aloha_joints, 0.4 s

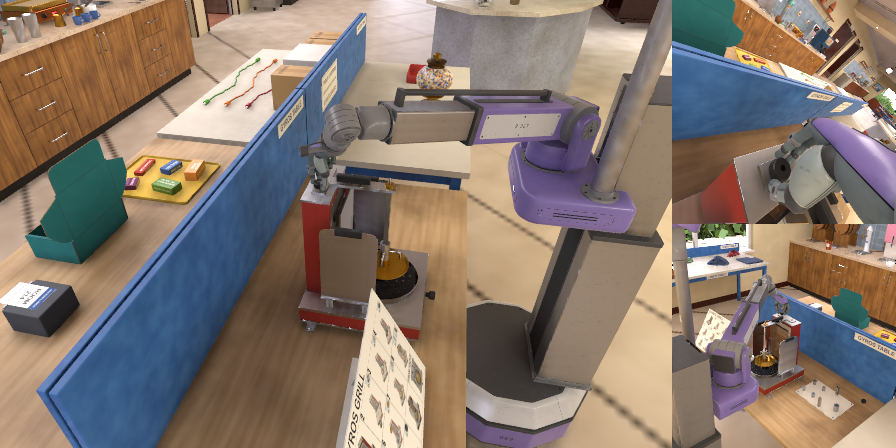R joints -37 100 199 -37 -98 85, 661 327 417, -1 0 -100, 60 -80 0, 27, tips 14 26 122, 24 68 123, 5 68 123, -8 28 65, -17 31 56. Torso joints 707. Base. Camera 401 1303 1021, 18 -79 -59, -98 -21 -1
[-0.651, 1.737, 0.199, -0.651, -1.715, 1.478, 0.29, 0.014, 0.026, 0.122, 0.024, 0.068, 0.123, 0.005, 0.068, 0.123, -0.008, 0.028, 0.065, -0.017, 0.031, 0.056, 0.707, 0.000, 0.000, 0.000]

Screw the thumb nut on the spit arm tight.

[-0.564, 1.758, 0.119, -0.374, -1.223, 0.633, 0.37, 0.014, 0.023, 0.122, 0.024, 0.071, 0.123, 0.005, 0.071, 0.123, -0.008, 0.029, 0.070, -0.018, 0.031, 0.061, 0.707, 0.000, 0.000, 0.000]
